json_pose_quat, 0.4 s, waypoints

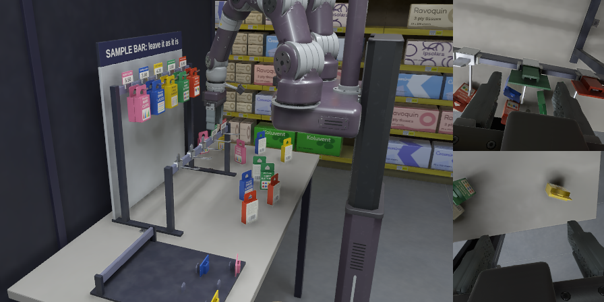R 217 -378 1079, 0 0 -100, -1 -100 0, 94. L 394 -57 1065, 4 -1 -100, 0 -100 1, 66. Base. Camera -136 1253 1480, 32 -88 -35, -94 -35 1
{"right": {"position": [0.217, -0.378, 1.079], "rotation": [0.000, -1.000, 0.004, 0.000], "gripper": 0.094}, "left": {"position": [0.394, -0.057, 1.065], "rotation": [0.005, 1.000, 0.002, 0.021], "gripper": 0.066}, "base": [0.000, 0.000, 0.000]}

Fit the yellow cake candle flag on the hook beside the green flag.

{"right": {"rotation": [-0.001, -1.000, 0.004, 0.000]}, "left": {"position": [0.367, -0.009, 1.102], "rotation": [0.008, 0.977, 0.213, 0.010]}}
